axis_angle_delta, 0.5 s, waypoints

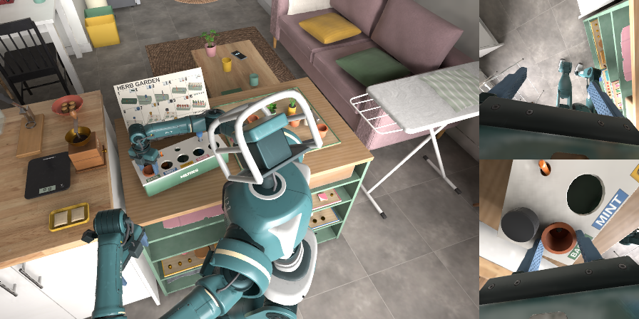R 579 -193 107, 0 0 -100, -100 1 0, 58. L 339 250 295, 0 0 -100, 0 -100 0, 110. Base. Camera -82 537 1174, 22 -63 -75, -95 -31 -2

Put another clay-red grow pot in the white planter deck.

right position: 0.0 0.0 0.0; gripper: 6.9
